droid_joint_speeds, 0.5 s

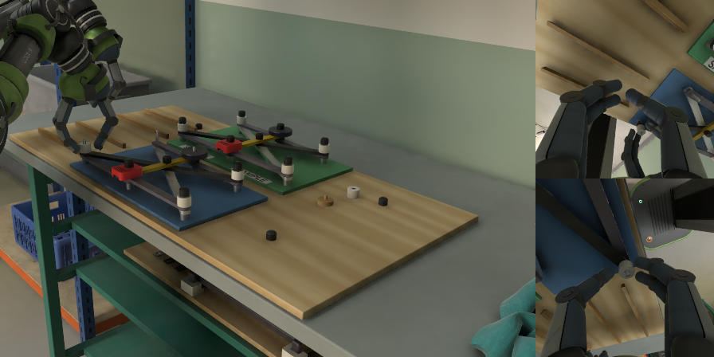R joints -47 -12 122 -32 -90 -124, 341 -19 62, -4 1 -100, -96 26 5, 28, tips 0 -23 146, 12 22 147, -12 22 146. L joints -12 -4 121 31 -91 134, 439 87 107, 0 0 -100, 41 -91 0, 5, tips 0 10 141, 12 -12 144, -12 -13 144. Torso joints 681. Base. Camera -161 -1029 429, 65 66 -37, 72 -69 4

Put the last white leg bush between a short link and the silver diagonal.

[0.07, 0.04, 0.12, 0.02, -0.12, -0.12, 0.78, 0.000, 0.000, 0.000, 0.000, 0.000, 0.000, 0.000, 0.000, 0.000, 0.03, 0.18, -0.22, 0.10, -0.08, -0.19, 0.83, 0.000, 0.014, 0.006, 0.000, -0.010, 0.004, 0.000, -0.008, 0.004, 0.000, 0.000, 0.000, 0.000]
